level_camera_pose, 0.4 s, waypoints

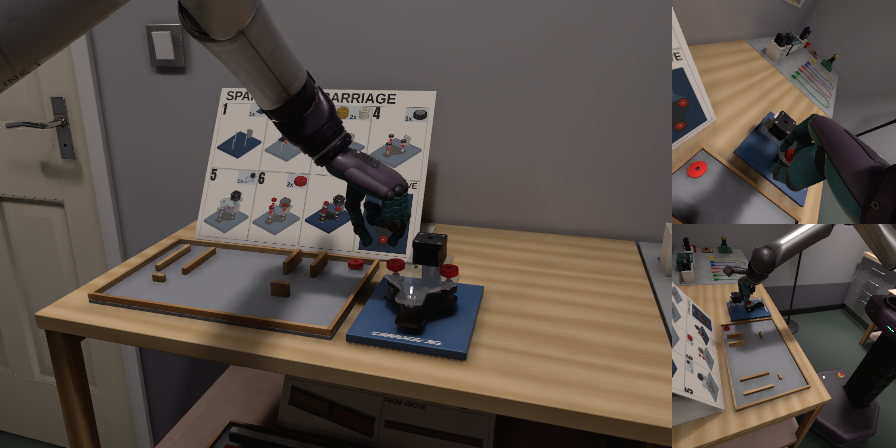R 54 290 763, 3 100 4, 98 -2 -19, 10, tips 16 29 124, 16 64 124, 6 44 72, -10 40 64, -21 39 57. Camera 388, -1 33 94, 100 2 0
R514573441503600504598498481010t500500500i500500500m500500500r500500500l500500500

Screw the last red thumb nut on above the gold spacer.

R507573460506599508597492521016t499496501i499504501m500500501r500500501l500500502
